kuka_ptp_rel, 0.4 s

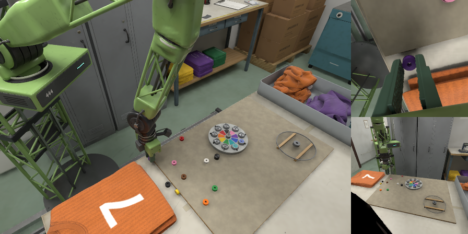R joints 10 62 140 0 -22 -59, 554 -83 27, 0 0 -100, 76 -65 0, 20. Torso joints 849. Base. Camera 779 -555 741, -18 71 -68, 97 24 -1

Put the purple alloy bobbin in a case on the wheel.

PTP_REL {A1 -4.32, A2 -6.48, A3 -4.86, A4 0.21, A5 11.40, A6 4.09}
GRIP(14.8)
